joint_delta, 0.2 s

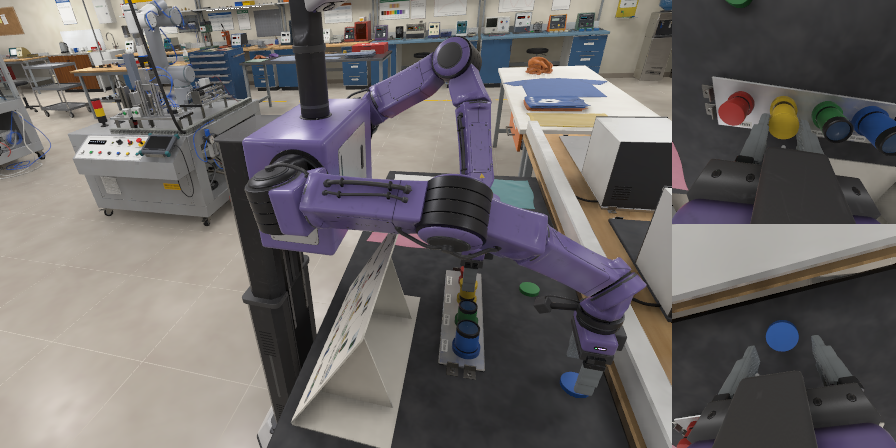R joints 100 12 38 61 -34 -64 50, 611 -159 852, 0 0 -100, -1 -100 0, 76. L joints 125 -1 34 110 -47 -37 83, 399 44 875, 0 0 -100, -1 -100 0, 41. Torso joints 797. Base. Camera 369 -780 1502, -31 81 -50, 95 31 -7

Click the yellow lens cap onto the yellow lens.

R500500500501499501500500 L499498499500499502501490 B500500500
